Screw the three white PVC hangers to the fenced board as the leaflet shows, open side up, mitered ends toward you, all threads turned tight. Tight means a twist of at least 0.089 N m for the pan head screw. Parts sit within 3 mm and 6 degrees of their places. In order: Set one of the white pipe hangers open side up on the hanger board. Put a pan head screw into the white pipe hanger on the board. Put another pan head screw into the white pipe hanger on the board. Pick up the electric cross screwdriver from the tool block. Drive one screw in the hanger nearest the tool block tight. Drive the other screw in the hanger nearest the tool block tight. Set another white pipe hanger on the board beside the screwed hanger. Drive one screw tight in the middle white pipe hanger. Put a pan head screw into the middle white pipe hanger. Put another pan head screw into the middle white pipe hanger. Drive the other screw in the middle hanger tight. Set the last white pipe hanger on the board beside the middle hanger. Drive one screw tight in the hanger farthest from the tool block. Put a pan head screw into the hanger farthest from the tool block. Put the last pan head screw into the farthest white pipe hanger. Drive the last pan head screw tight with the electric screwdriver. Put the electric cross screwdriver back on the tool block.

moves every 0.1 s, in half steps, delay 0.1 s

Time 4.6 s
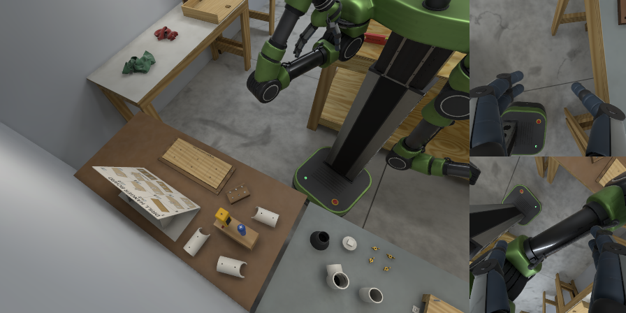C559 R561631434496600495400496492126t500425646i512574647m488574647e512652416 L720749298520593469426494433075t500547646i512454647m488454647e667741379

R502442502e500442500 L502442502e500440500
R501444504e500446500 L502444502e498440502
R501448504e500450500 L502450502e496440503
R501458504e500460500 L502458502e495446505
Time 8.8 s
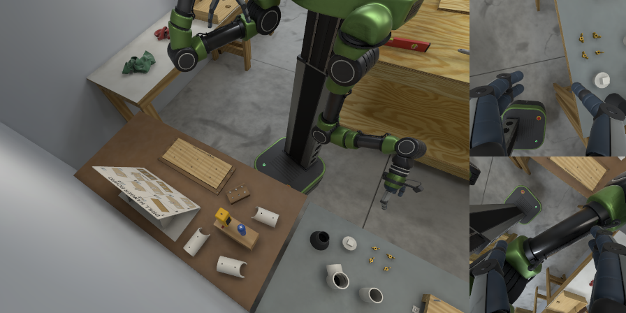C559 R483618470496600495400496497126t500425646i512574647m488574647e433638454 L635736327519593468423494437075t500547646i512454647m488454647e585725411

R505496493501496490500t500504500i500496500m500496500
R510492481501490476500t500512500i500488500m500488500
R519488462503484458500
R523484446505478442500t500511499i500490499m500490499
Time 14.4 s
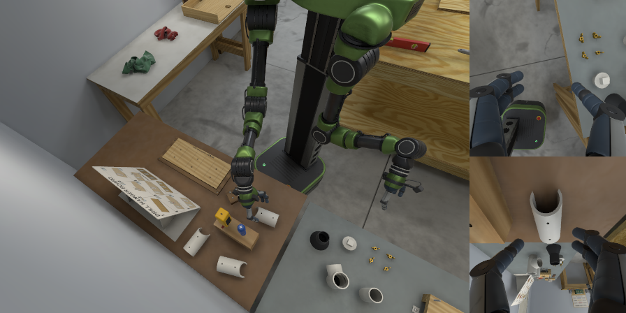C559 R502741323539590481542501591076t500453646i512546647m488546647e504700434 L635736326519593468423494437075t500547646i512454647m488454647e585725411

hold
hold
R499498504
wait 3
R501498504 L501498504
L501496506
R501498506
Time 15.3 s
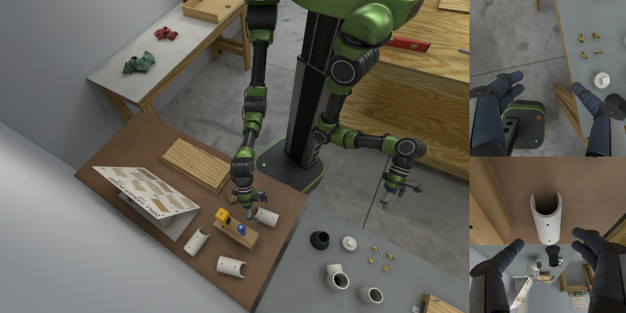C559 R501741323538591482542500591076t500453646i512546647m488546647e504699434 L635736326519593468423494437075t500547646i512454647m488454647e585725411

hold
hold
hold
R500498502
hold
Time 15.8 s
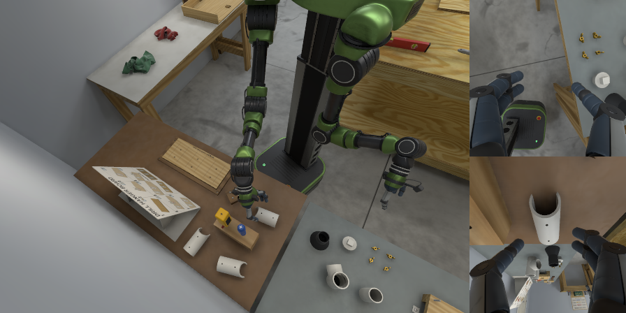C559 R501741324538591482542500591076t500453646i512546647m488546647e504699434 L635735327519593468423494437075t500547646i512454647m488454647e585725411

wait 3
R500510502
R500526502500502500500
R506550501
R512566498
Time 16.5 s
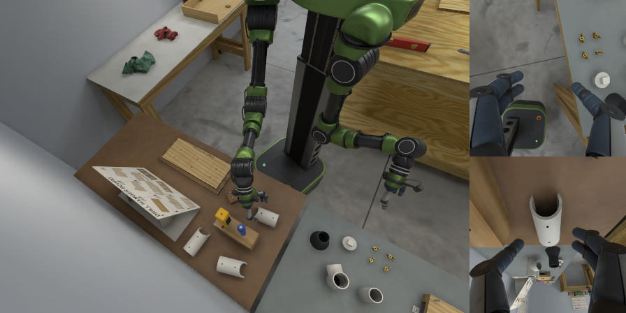C559 R501743323538591482542500591076t500453646i512546647m488546647e504699434 L635735327519593468423494437075t500547646i512454647m488454647e585725411

R517570496
R519562494
R517548496
R512536498
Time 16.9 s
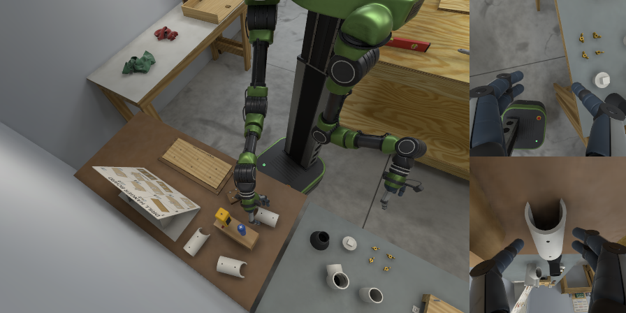C559 R503752322538591482542500591076t500453646i512546647m488546647e505699433 L635735327519593468423494437075t500547646i512454647m488454647e585725411

R508526499
R506518501
R504510501
hold
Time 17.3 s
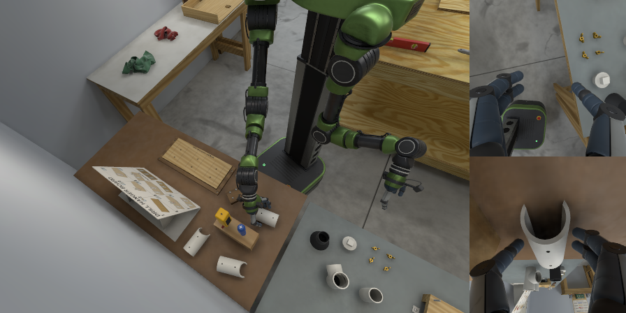C559 R505758322538591482542500591076t500453646i512546647m488546647e506698433 L635735327519593468423494437075t500547646i512454647m488454647e585725411

hold
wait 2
Rt500508500i500492500m500492500
Rt500512500i500488500m500488500
Rt500512500i500488500m500488500
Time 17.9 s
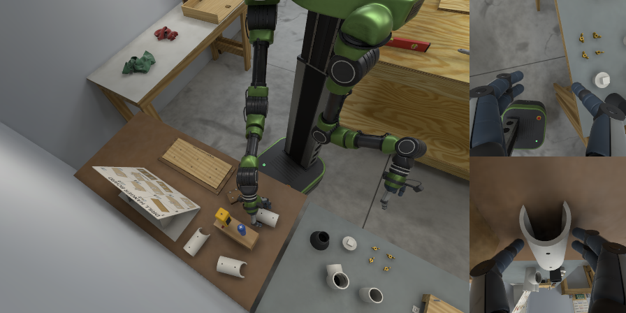C559 R505758322538591482542500591073t500454646i512545647m488545647e506698432 L635735327519593468423494437075t500547646i512454647m488454647e585725411

Rt500502500i500499500m500499500
Rt500505499i500496499m500497499
Rt500510498i500492499m500493499
Rt500512498i500490499m500491499
hold
R500492502t500512498i500489499m500490499
R500482502
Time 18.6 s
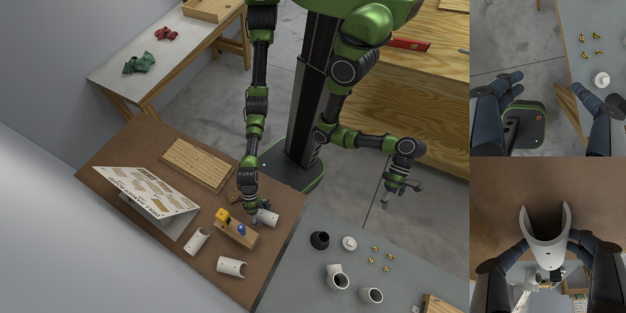C559 R505758322538591482542500591054t500464645i512536647m488535646e506698432 L635735327519593468423494437075t500547646i512454647m488454647e585725411

R499464504500502498500
R499446504498504498500
R495436511495514491500
R485438520490530481500
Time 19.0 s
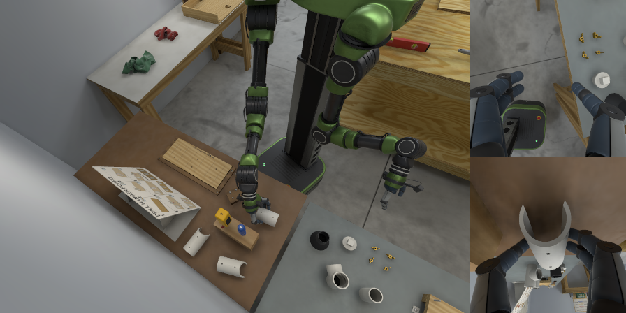C559 R505753322539590481544500590054t500464645i512536647m488535647e506699433 L635735327519593468423494437075t500547646i512454647m488454647e585725411

R478448531486546470500
R471456535483556462500
R471464539483562458500
R469468538484562454500
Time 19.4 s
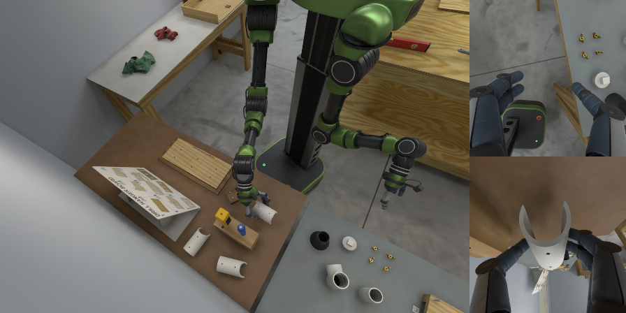C559 R502745325545582465563498578054t500464645i512536647m488535647e506706441 L635735327519593468423494437075t500547646i512454647m488454647e585725411

R471472539484562452500
R471474539482560451500
R469476540484560452500
R471476541484560450500
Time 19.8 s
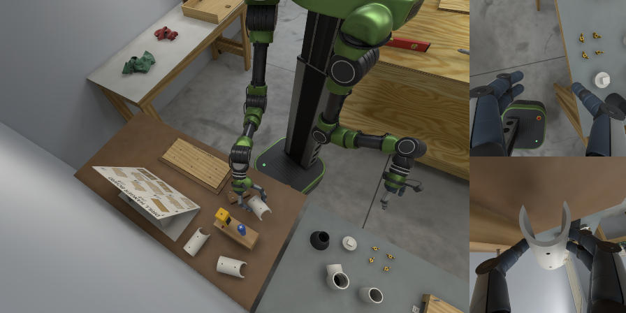C559 R498741330548566443583486554054t500464645i512536647m488535647e506713453 L635735327519593468423494437075t500547646i512454647m488454647e585725411

R471476541484558448500
R471478541484558448500
R469478540482558447500
R469480540482558447500
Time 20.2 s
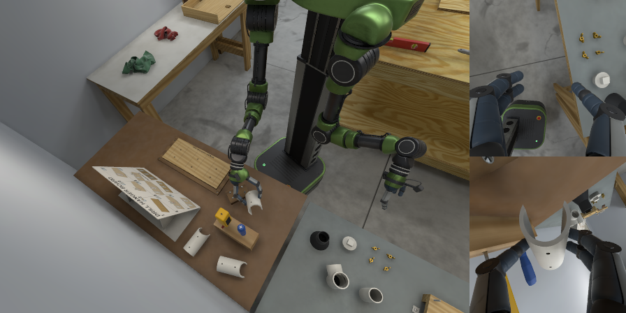C559 R493737336543548424589466529054t500464645i512536647m488535647e508718464 L635735327519593468423494437075t500547646i512454647m488454647e585725411

R471480541483556445500
R471480541481556445500
R471482541480556447500
R471484541479556447500
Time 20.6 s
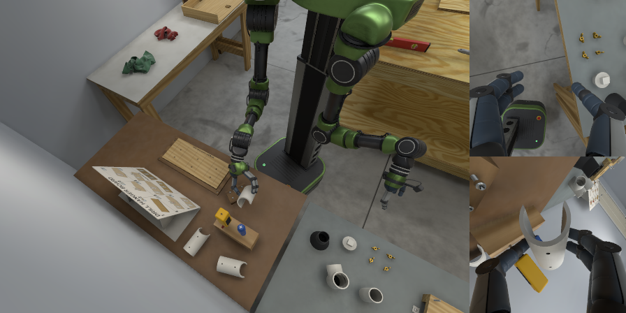C559 R488734341528530409582443507054t500464645i512536647m488535647e510722474 L635735327519593468423494437075t500547646i512454647m488454647e585725411

R471486541479556447500
R471488541476556449500
R471488539474556448500
R471490539472554450500
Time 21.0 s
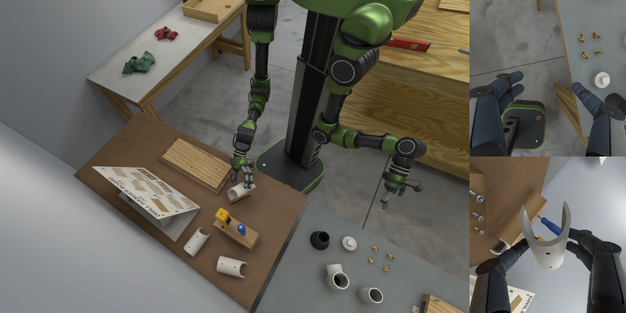C559 R483731347506513401563423493054t500464645i512536647m488535647e513724482 L635735327519593468423494437075t500547646i512454647m488454647e585725411

R471490539470554450500
R471492541468554450500
R471492539466554449500
R471494539464554451500
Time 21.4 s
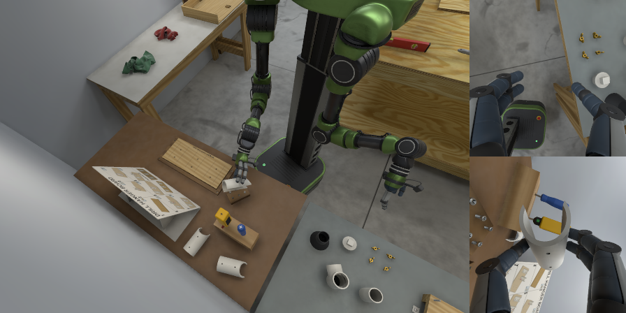C559 R479730351482501402542410491054t500464645i512536647m488535647e515725488 L635735327519593468423494437075t500547646i512454647m488454647e585725411

R473494537464554451500
R471496537462552453500
R471498537462552453500
R471500537460550453500
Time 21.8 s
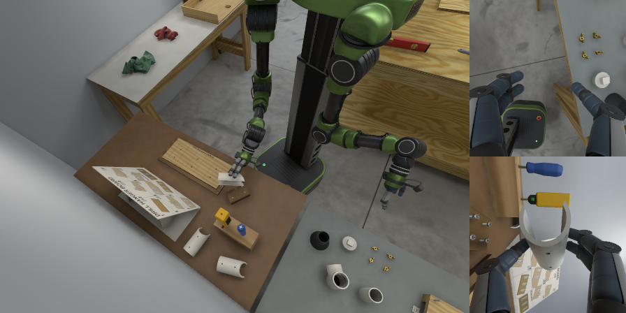C559 R474729357455492411516401501054t500464645i512536647m488535647e516725491 L635735327519593468423494437075t500547646i512454647m488454647e585725411

R471500537460550453500
R471502537458550452500
R469502534455548454500
R469504534455548454500
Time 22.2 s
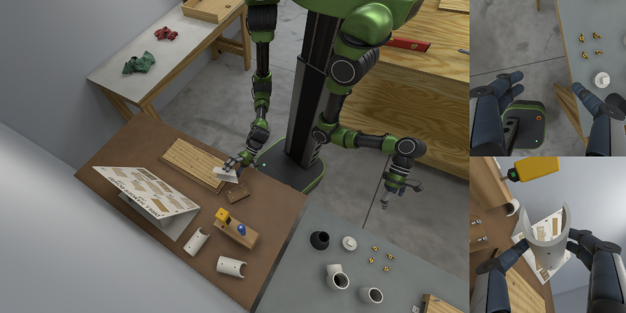C559 R468729363428489432492403524054t500464645i512536647m488535647e516725491 L635735327519593468423494437075t500547646i512454647m488454647e585725411

R469504534453546454500
R471506535453546454500
R471506535451546456500
R472506533451546456500
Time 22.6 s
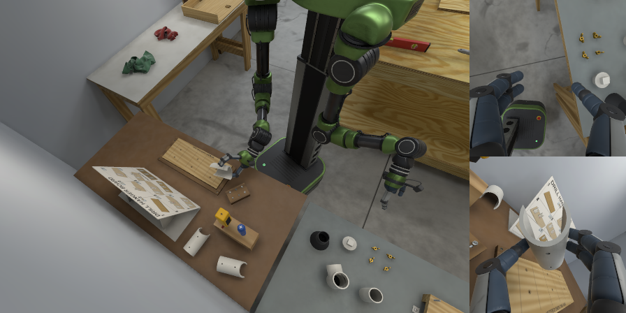C559 R463730369412494454479416550054t500464645i512536647m488535647e516725489 L635735327519593468423494437075t500547646i512454647m488454647e585725411

R470508532449544457500
R470510532449544457500
R470512532447544457500
R470510532447544459500
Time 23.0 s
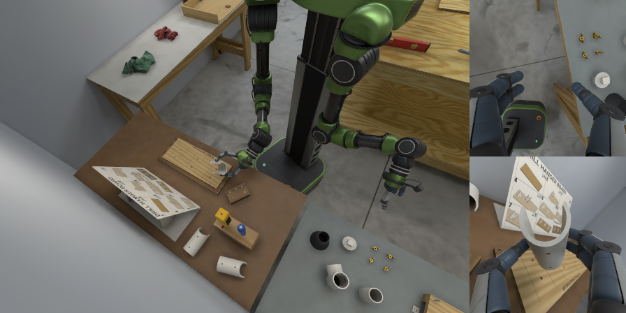C559 R459732373404504473477435572054t500464645i512536647m488535647e516724487 L635735327519593468423494437075t500547646i512454647m488454647e585725411

R470510532447542459500
R470512532444542461500
R470514532444542461500
R470514532444542463500
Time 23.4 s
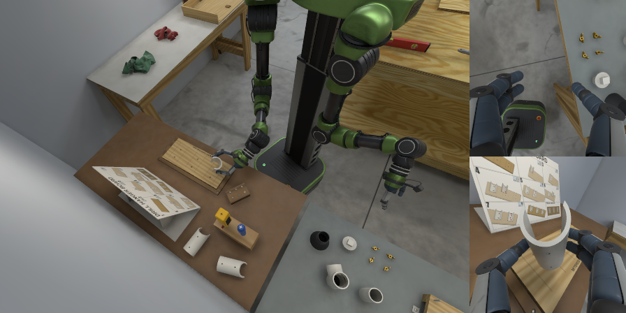C559 R454734379403522494487466593054t500464645i512536647m488535647e515724484 L635735327519593468423494437075t500547646i512454647m488454647e585725411

R474518529448538467500
R479522526457532472500
R484528518468522482500
R490532513481512490500
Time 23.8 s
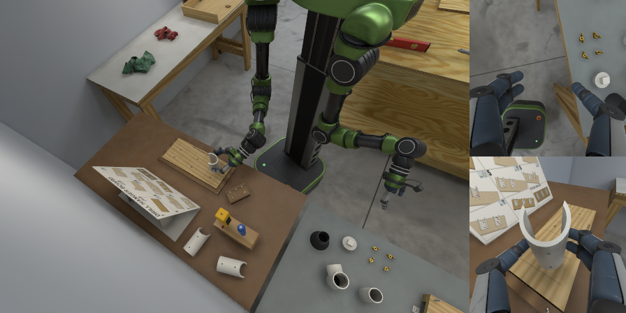C559 R450738383408539505503493600054t500464645i512536647m488535647e515724483 L635735327519593468423494437075t500547646i512454647m488454647e585725411

R497530508491506495500
R499526504
R500520502
R500510502
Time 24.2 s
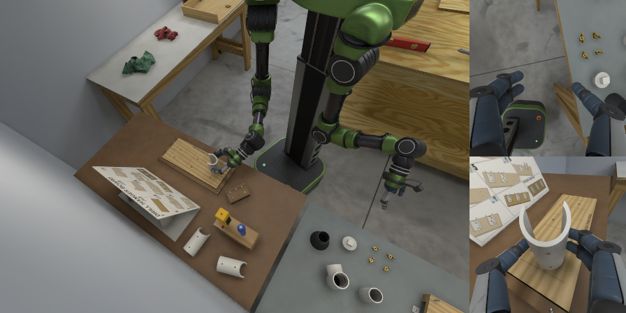C559 R449742384409542506506499600054t500464645i512536647m488535647e515724483 L635735327519593468423494437075t500547646i512454647m488454647e585725411

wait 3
Rt500506499i500494499m500495499
Rt500499500i500499500m500499500
Rt500499500i500502500m500502500
Rt500498500i500503500m500503500
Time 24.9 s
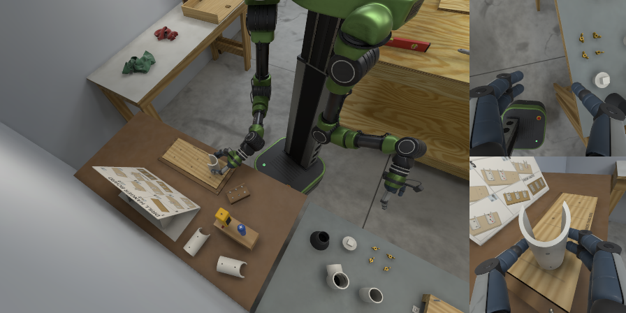C559 R449744384409542506506499600056t500462645i512536647m488535647e515724483 L635735327519593468423494437075t500547646i512454647m488454647e585725411

Rt500497500i500504500m500504500
Rt500493500i500507500m500507500
hold
Ri500504500
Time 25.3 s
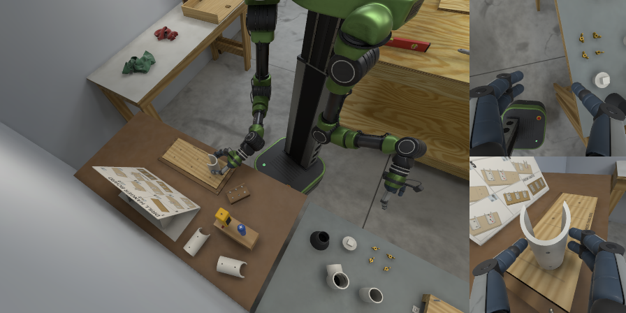C559 R449744384409542506506499600066t500458645i512542647m488541647e515724483 L635735327519593468423494437075t500547646i512454647m488454647e585725411

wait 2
R499500504499500494500m500501500
R499498504498500484500
R498496504498500467500
R496494503496500449500
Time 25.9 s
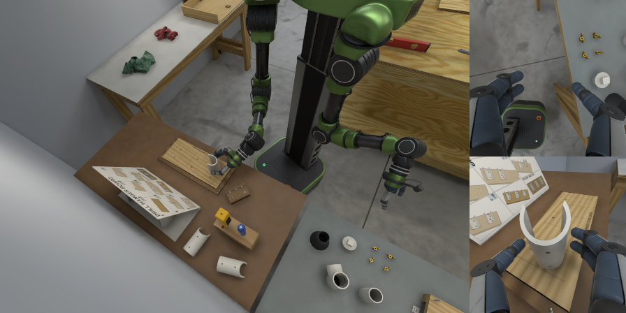C559 R449744384411544506506499600071t500455645i512544647m488544647e515724483 L635735327519593468423494437075t500547646i512454647m488454647e585725411

R494492503496500437500
R494492503495500429500
R494492501495500425500
R492490501496498423500
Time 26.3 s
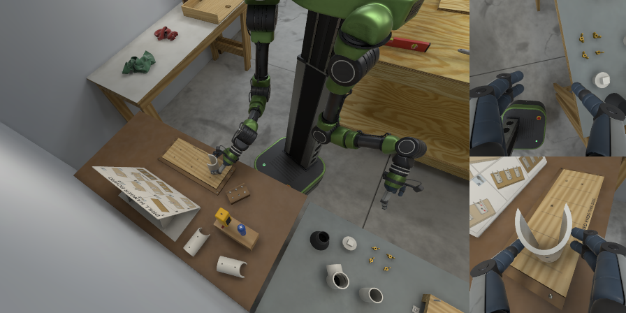C559 R448744385427568505507499600071t500455645i512544647m488544647e512723481 L635735327519593468423494437075t500547646i512454647m488454647e585725411

R490490501496498423500
R490492503496498423500
R490492503496500423500
R490494503496500423500
